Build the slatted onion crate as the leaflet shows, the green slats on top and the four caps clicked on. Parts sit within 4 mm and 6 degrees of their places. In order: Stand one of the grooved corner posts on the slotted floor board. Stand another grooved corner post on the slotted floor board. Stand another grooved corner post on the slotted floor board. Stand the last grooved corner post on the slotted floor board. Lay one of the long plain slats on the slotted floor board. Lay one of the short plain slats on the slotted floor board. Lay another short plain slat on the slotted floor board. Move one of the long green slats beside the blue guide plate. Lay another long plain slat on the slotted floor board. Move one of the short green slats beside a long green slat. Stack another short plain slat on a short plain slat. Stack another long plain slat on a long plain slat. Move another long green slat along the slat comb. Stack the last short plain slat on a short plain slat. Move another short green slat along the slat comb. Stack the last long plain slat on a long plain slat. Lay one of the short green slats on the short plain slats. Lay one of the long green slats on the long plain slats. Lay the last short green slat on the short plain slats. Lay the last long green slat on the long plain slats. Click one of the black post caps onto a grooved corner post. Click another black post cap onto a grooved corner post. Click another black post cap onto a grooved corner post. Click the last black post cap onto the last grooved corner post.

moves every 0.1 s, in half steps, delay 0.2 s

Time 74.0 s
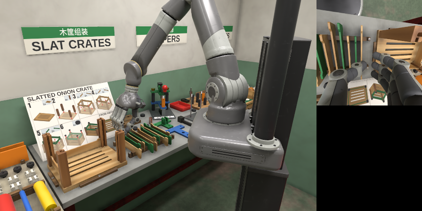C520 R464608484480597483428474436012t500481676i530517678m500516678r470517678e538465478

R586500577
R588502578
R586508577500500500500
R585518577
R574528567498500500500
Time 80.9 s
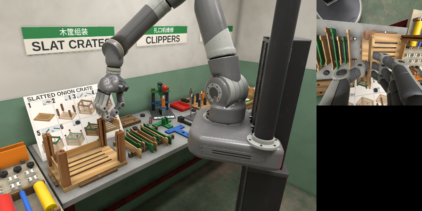C520 R446587466487598489426482435001t500490674i530515677m500515677r470515677e534460464

R500514500
hold
hold
hold
R502514500
R502532500
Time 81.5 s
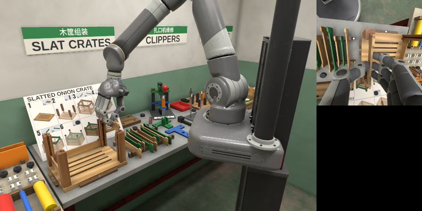C520 R446590466486598488426481435001t500490674i530515677m500515677r470515677e533461466

R500554500
R498572500
R500584502
R500584500
R500574500
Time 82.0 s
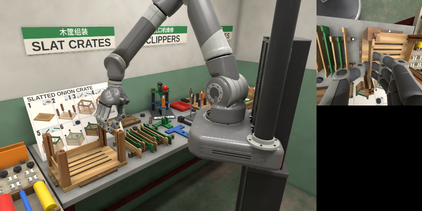C520 R446604467486598488426482435001t500490674i530515677m500515677r470515677e524467473

R500564500
R500546500
R502526500
R502510500
R500504500
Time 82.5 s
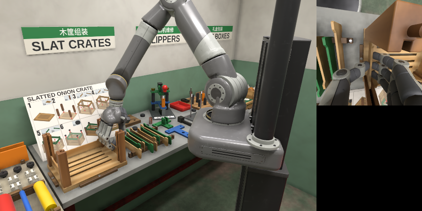C520 R446622467486598488426481435001t500490674i530515677m500515677r470515677e514474478

hold
hold
R500498500t500507498i500495499m500496499r500495499
Rt500502499i500498499m500499499r500498499
R500498500t500499500i500501500m500501500r500501500
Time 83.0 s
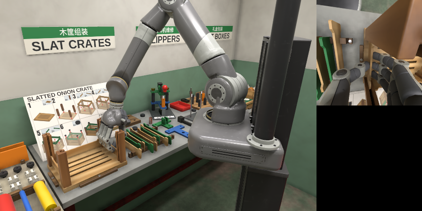C520 R446623467486598488426482435001t500490674i530515677m500515677r470515677e514474478

R500496500t500498500i500502500m500502500r500502500
Rt500497500i500504500m500503500r500504500
Rt500496500i500504500m500504500r500504500
Rt500496500
Rt500493500i500501500m500501500r500501500
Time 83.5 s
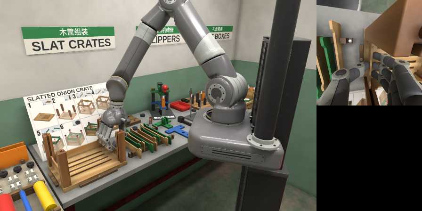C520 R446622467486598488426482435007t500487675i530518677m500517677r470517677e514474477

R500498500t500494501m500500501
R500484500t500495501i500500501m500500501
R504468503t500500501i500497501m500498501r500497501
R512458510t500501500i500501500m500500499r500500501
R519456517498500502500t500507498i500497499m500497499r500498499e552478507
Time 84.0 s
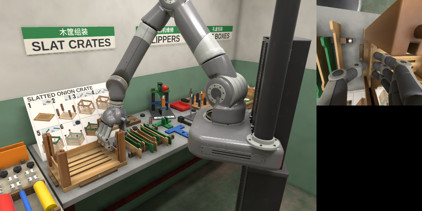C520 R446620467486598488426482435016t500480675i530520678m500520678r470519677e516472477

R527466523497500504500t500501500m500499500r500499500
R532478530495500503500t500505498i500495499m500496500r500496499
R547486544495500505500t500498501i500499501m500499501r500499501e551486511
R569492562493500507500t500502500i500499500m500499500r500499500e558482506
R585496575492500509500t500497502i500501501e560484506
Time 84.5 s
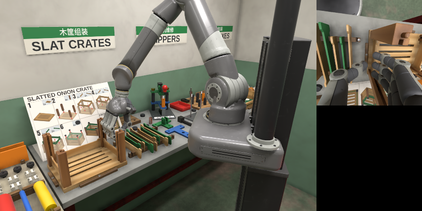C520 R453610473483598486427478436009t500484674i530516677m500516678r470516678e530467478

R588500580492500509500t500498501e557490510
R588502580493498507500e549494510
R586502577493498507500e550500516
R586502579492500509500t500499500e558508530
R588506580492500509500
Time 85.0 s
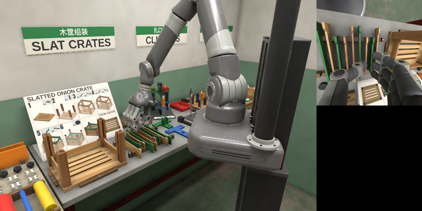C520 R477610494475595479429468437011t500482676i530517678m500516678r470516678e546464481

R580524570493498507500
R562544555493498505500
R537548535497500504500
R516540515
R504522503
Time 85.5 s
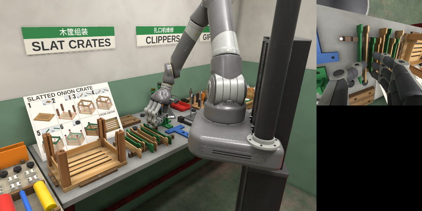C520 R497616512468591472432458440011t500481676i530517678m500516678r470516678e560472496

hold
R498500498500500500500
hold
hold
R500510500
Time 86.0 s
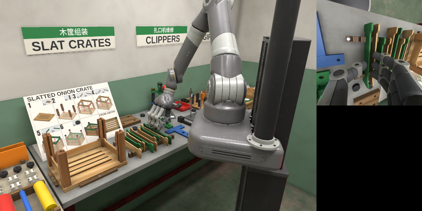C520 R498620513468591473432458440011t500481676i530517678m500516678r470516678e560474498

R500520498498500498500
R498524498
R498524500
R502522500
R502518500
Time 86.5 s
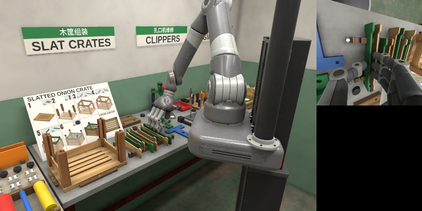C520 R498625513469591472432458440011t500481676i530517678m500516678r470516678e559477502

Rr500501500
R498504500
Rt500505500m500501501
hold
Rt500505500
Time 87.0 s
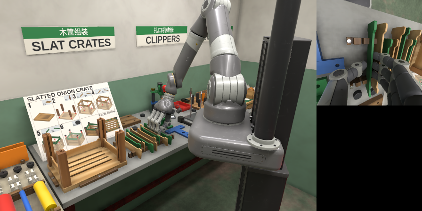C520 R498627513468590472432457441011t500482676i530516678m500516678r470516677e559479504

Rt500505500m500501500
Rt500505500
Rt500501500m500500501
Rt500503498i500498499m500498500r500499500
Rt500507496i500495499m500495499r500496499
Rt500513493i500492497m500493497r500493498
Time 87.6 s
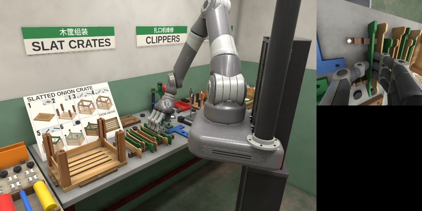C520 R498627513468590472432457440002t500489675i530515678m500515678r470515677e559479504

Rt500512494r500494498
Rm500493498r500494498
Rt500511495
Rm500493498
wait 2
R496496497
R496490497502500498500
R496486497505500497500
R495484495507500493500
R495486495508500489500
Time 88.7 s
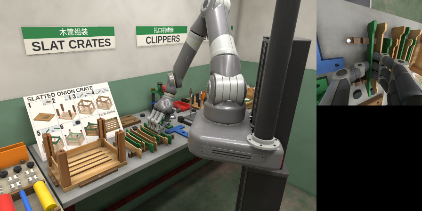C520 R498626513469591473431459440001t500489675i530514677m500514678r470515677e558477501

R496486497511500486500
R496486497513500484500
R496484497515498484500
R498482498512500486500
R502482500510500488500
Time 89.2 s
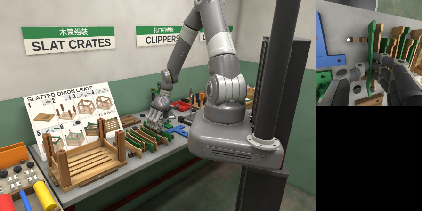C520 R497623512480596482427474437001t500489675i530514677m500514678r470514677e547470490

R512482510508500491500
R525484522
R537492533500500498500
R541502535
R528514525
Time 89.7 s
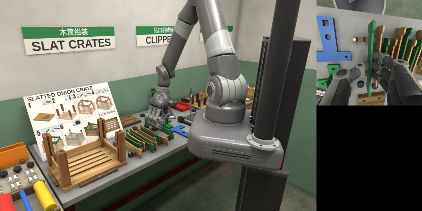C520 R501618516488599489426484435001t500489675i530514677m500514678r470514677e545466484

R512520510
R504514503
hold
hold
R500504498497500504500
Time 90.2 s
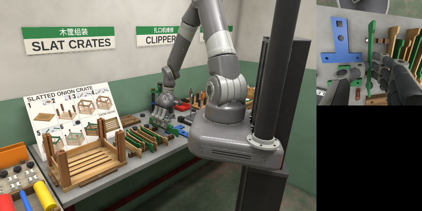C520 R506621520488599489426484435001t500489675i530514677m500514678r470514677e546468488

R498508500495502505500
R500508502495502505500
hold
R500502498
R500504500
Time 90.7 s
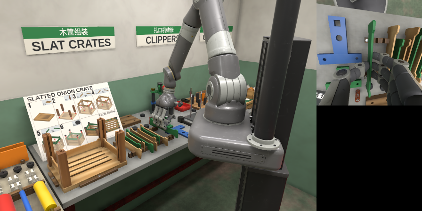C520 R506623520485598486426480436001t500489675i530514677m500514678r470514677e549470491

R500506500
R500508500
R500514500
R500520500
R500514500
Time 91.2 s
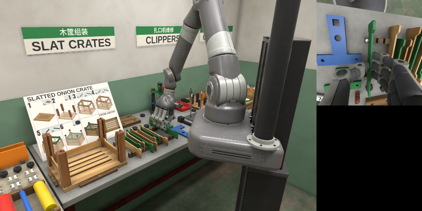C520 R506624520485598486426480436001t500489675i530514677m500514678r470514677e548471493

Rt500510496i500495499m500493497r500494498
hold
hold
Rt500508497i500496499m500495498r500496499
Rt500503499i500499500m500498500r500499500
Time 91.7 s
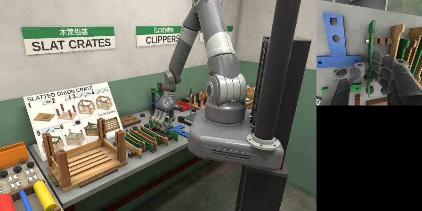C520 R506627520485598486426480436001t500489675i530514677m500514677r470514677e548472494

Rt500499500i500501500m500501500r500501500
Rt500498500i500503500m500502500r500502500
Rt500497500i500504500m500504500r500504500
Rt500496500i500505500m500505500r500505500
Rt500492500m500505500r500505500
Ri500502500m500502500r500502500
